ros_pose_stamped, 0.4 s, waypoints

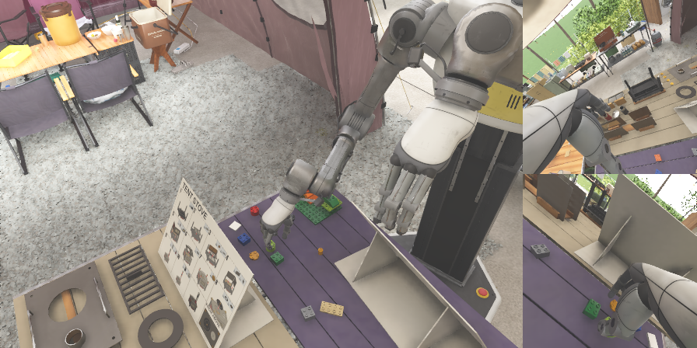R 546 -343 80, 3 0 -100, 99 -17 3, 28, tips 14 20 134, 16 81 136, 6 47 80, -11 43 71. L 659 45 623, 0 0 -100, -100 0 0, 104, tips 9 10 133, 25 -112 135, 7 -113 135, -11 -113 131. Base. Camera 1090 192 1057, -51 -54 -67, -68 73 -7
right_pose: {position: {x: 0.5465, y: -0.3430, z: 0.0796}, orientation: {x: 0.764, y: 0.645, z: 0.009, w: 0.010}}
right_gripper: {position: 0.0275}
right_thumb: {thumb_x: 0.0136, thumb_y: 0.0202, thumb_z: 0.1341}
right_index: {index_x: 0.0164, index_y: 0.0812, index_z: 0.1355}
right_middle: {middle_x: 0.0065, middle_y: 0.0467, middle_z: 0.0799}
right_ring: {ring_x: -0.0108, ring_y: 0.0435, ring_z: 0.0711}
left_pose: {position: {x: 0.6587, y: 0.0455, z: 0.6234}, orientation: {x: 0.707, y: -0.707, z: -0.001, w: 0.000}}
left_gripper: {position: 0.1037}
left_thumb: {thumb_x: 0.0088, thumb_y: 0.0099, thumb_z: 0.1331}
left_index: {index_x: 0.0249, index_y: -0.1124, index_z: 0.1349}
left_middle: {middle_x: 0.0065, middle_y: -0.1126, middle_z: 0.1353}
left_ring: {ring_x: -0.0113, ring_y: -0.1132, ring_z: 0.1313}
base: {forward: 0.0000, left: 0.0000, turn_left: 0.000}

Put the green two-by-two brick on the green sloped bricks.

right_pose: {position: {x: 0.5548, y: -0.3377, z: 0.0624}, orientation: {x: 0.761, y: 0.648, z: 0.006, w: 0.004}}
right_gripper: {position: 0.0243}
right_thumb: {thumb_x: 0.0136, thumb_y: 0.0213, thumb_z: 0.1341}
right_index: {index_x: 0.0165, index_y: 0.0801, index_z: 0.1355}
right_middle: {middle_x: 0.0064, middle_y: 0.0470, middle_z: 0.0795}
right_ring: {ring_x: -0.0108, ring_y: 0.0430, ring_z: 0.0715}
left_pose: {position: {x: 0.6589, y: 0.0454, z: 0.6232}, orientation: {x: 0.707, y: -0.707, z: -0.002, w: 0.000}}
base: {forward: -0.0001, left: 0.0001, turn_left: 0.000}
